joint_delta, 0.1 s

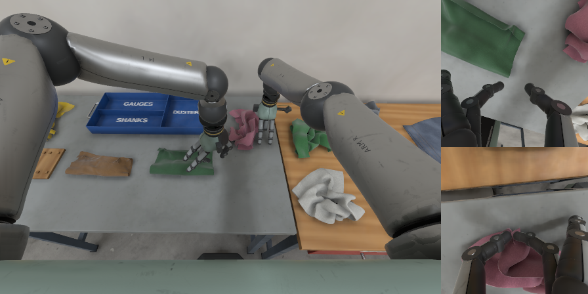R joints 83 1 -128 23 -65 30 -57, 706 -194 14, 2 0 -100, -100 2 -2, 1, tips 0 -14 141, 23 93 137, 0 5 140, -23 95 135. L joints 100 11 -113 98 -67 7 -74, 489 18 98, -1 -1 -100, 35 -94 0, 36, tips 0 27 145, 23 -102 129, 0 -26 147, -23 -102 130. Torso joints 809. Base. Head 0 54. Camera 130 -1 665, 58 0 -82, 0 -100 0

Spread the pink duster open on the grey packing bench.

R498495486494506514495499t500504500i500496503m500501502r500495504 L500500500500500500500499t500499500i500500500m500500500r500499499 B500500500 E499500
